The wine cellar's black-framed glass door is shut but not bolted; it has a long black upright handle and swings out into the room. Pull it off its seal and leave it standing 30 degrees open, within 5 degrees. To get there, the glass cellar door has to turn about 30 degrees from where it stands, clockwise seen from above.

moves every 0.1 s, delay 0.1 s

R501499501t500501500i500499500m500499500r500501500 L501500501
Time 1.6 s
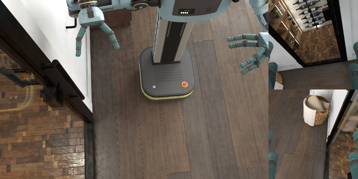C572 R467694349516552416403492477112t519434631i519566631m481566631r481434631e437734421 L589706347410536476490537592111t519566631i519434631m481434631r481566631e659755387

R502500500500500499500t500512500i500488500m500488500r500512500
R504500498500499497500
R507502494500498493500t500511499i500489499m500489499r500511499
R511503489500496488500t500511499i500490499m500490499r500510499 L501499502
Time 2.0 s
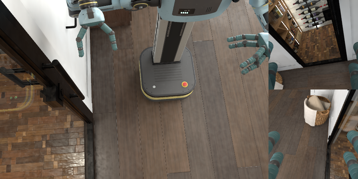C572 R468694348518551416403495477092t519446631i519554631m481554631r481446631e437734421 L589706347410536476490537592111t519566631i519434631m481434631r481566631e659755387

R516505482501495481500t500511500i500489500m500489500r500511500
R521507477501494475500t500505501i500492501m500492501r500508501
R524508473502494470500t500516500i500476499m500476499r500524499
R526510471502494466500t500505500i500493500m500493500r500507500
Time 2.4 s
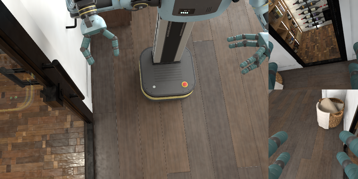C572 R474697340536546418407520471066t519458632i519541632m481541632r481459632e438737421 L589706347410536476490537592111t519566631i519434631m481434631r481566631e659755387

R525511471503494464500t500515498i500478497m500478497r500522497
R524512471503495462500t500493500i500509500m500509500r500491500
R520512473503496462500t500492500e507518506
R517513475503498462500
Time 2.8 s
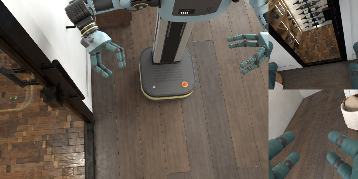C572 R482700330557529423425558467060t519460631i519537631m481537631r481463631e440742422 L589706347410537476490537592111t519566631i519434631m481434631r481566631e659755387

R513513478504499462500
R510513481505501462500
R506514482506501462500
R502515484506502462500
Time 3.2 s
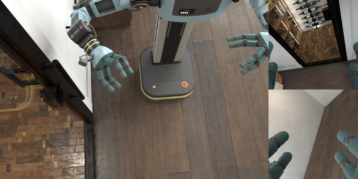C572 R486704323564506424458586471070t519457631i519543631m481543631r481457631e444749424 L589706347410537476490537592111t519566631i519434631m481434631r481566631e659755387

R498515485507502462500
R494515487508503463500
R490515488509503463500
R488516489509503463500e517521507
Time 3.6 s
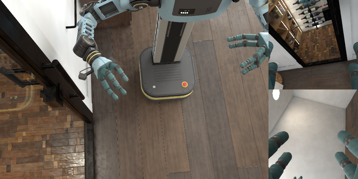C572 R485708318561487422493597478070t519457631i519543631m481543631r481457631e448756425 L589706347410537476490537592111t519566631i519434631m481434631r481566631e659755387

R485517489509503464500
R483518490510503464500
R481519491510503464500
R479519492510504464500
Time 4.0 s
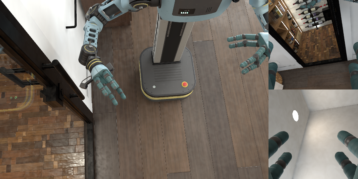C572 R478715313547470417540591489070t519457631i519543631m481543631r481457631e456765428 L589706347410536476490537592111t519566631i519434631m481434631r481566631e659755387

R478520493510504464500
R477521494510505464500
R476522495510506464500
R475523496510508464500
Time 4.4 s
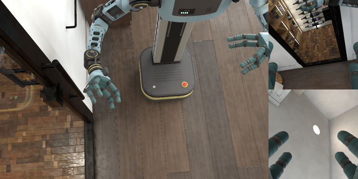C572 R470722311528463411574567495070t519457631i519543631m481543631r481457631e461769431 L589706347410536476490537592111t519566631i519434631m481434631r481566631e659755387

R475523498510510465500
R474524501510512466500
R475525504510515467500
R474527506510518469500
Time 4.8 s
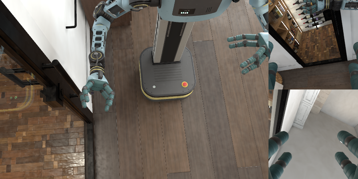C572 R460730310502467406594533490070t519457631i519543631m481543631r481457631e461768436 L589706347410536476490537592111t519566631i519434631m481434631r481566631e659755387

R475528510511522472500
R476528515512526475500
R479529523513529479500
R481528529513531483500
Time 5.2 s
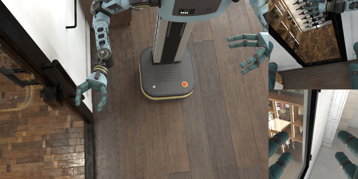C572 R451740314467484407594506466070t519457631i519543631m481543631r481457631e459765440 L589706347410536476490537592111t519566631i519434631m481434631r481566631e659755387

R483528536512533486500
R484526543511535489500
R485524549509536491500
R485522553507537493500
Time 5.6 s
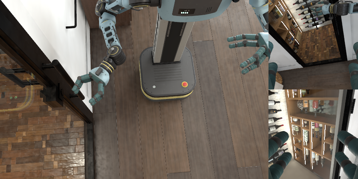C572 R444750328433502426574500433070t519457631i519543631m481543631r481457631e466770441 L589706347410536476490537592111t519566631i519434631m481434631r481566631e659755387

R485519553505536495500
R486515550503533497500
R487512544501528499500e522511498
R489509537500523500500e516508498
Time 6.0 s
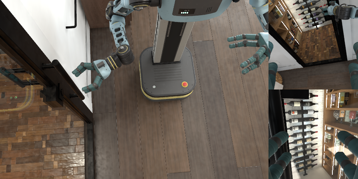C572 R439756345411509456544500410070t519457631i519543631m481543631r481457631e477776441 L590706347410536476490537592111t519566631i519434631m481434631r481566631e659755387

R491507528499518500500e511505498
R493504519500513500500e509504497
R496502511500508501500e506502497
R498500506e503502498
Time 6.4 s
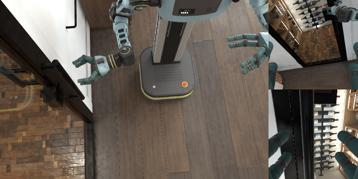C572 R437758353405509471529500404070t519457631i519543631m481543631r481457631e479777441 L589706347410536476490537592111t519566631i519434631m481434631r481566631e659755387

hold
hold
hold
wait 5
R495500501t500505500i500496500m500496500r500504500
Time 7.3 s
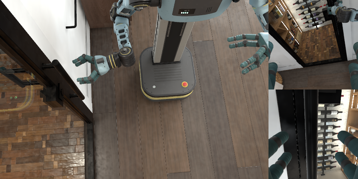C572 R436758354404509473527500404070t519457631i519543631m481543631r481457631e480778441 L590706347410536476490537592111t519566631i519434631m481434631r481566631e659755387

R490500501
R481501499t500505500i500496500m500496500r500504500
R473502497t500505500i500496500m500496500r500504500
R467502494t500505500i500496500m500496500r500504500
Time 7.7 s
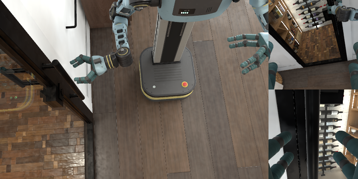C572 R432759353404509473527501404061t519462631i519540631m481540631r481460631e479777441 L590706347410536476490537592111t519566631i519434631m481434631r481566631e659755387

R464503492t500505500i500495500m500495500r500505500
R465502492t500505500i500495500m500495500r500505500
R468502492t500505500i500495500m500495500r500505500
R474501494t500505500i500495500m500495500r500505500e489496494
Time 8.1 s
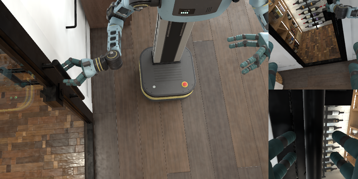C572 R421760351404509473527500404050t519468631i519534631m481534631r481466631e476776439 L589706347410536476490537592111t519566631i519434631m481434631r481566631e659755387

R481501495t500505500i500495500m500495500r500505500e490496495
Rt500505500i500494500m500494500r500506500
R496500500t500505500i500494500m500494500r500506500
R499499501t500505500i500494500m500494500r500506500
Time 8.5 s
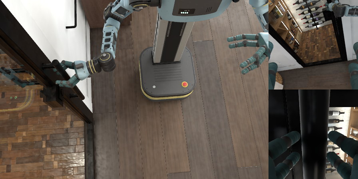C572 R414760349404509473527500404036t519475631i519528632m481528632r481472632e473775438 L589706347410536476490537592111t519566631i519434631m481434631r481566631e659755387

Rt500505500i500494500m500494500r500506500
Rt500505500i500494500m500494500r500506500
Rt500505500i500494500m500494500r500506500
Rt500505500i500494500m500494500r500506500
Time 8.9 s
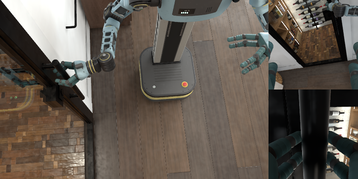C572 R414760349404509473527500404023t519481631i519521632m481521632r481479632e473775438 L589706347410536476490537592111t519566631i519434631m481434631r481566631e659755387

Rt500505500i500494500m500494500r500506500
Rt500505500i500494500m500494500r500506500
Rt500505500i500494500m500494500r500506500
Rt500505500i500494500m500494500r500506500
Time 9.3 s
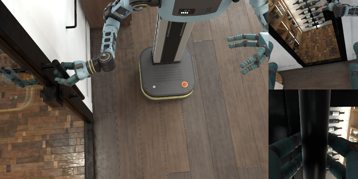C572 R414760349404509473527500404010t519488631i519514632m481514632r481486632e473775438 L589706347410536476490537592111t519566631i519434631m481434631r481566631e659755387

Rt500505500i500494500m500494500r500506500
Rt500505500i500494500m500494500r500506500
Rt500505500i500494500m500494500r500506500
R502499501t500504498i500493497m500493497r500507497
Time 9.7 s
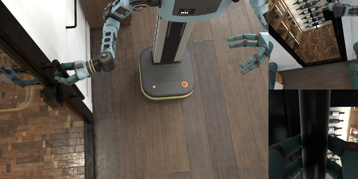C572 R414760349404509473527500404000t519493631i519508632m481508632r481492632e473775438 L589706347410536476490537592111t519566631i519434631m481434631r481566631e659755387

R504499501t500513494i500480490m500480490r500520490
R507499501500501500500t500516492i500476486m500476486r500524486
R511499501t500509496i500486493m500486493r500514493
R514499502500502500500i500485493m500486493r500514493
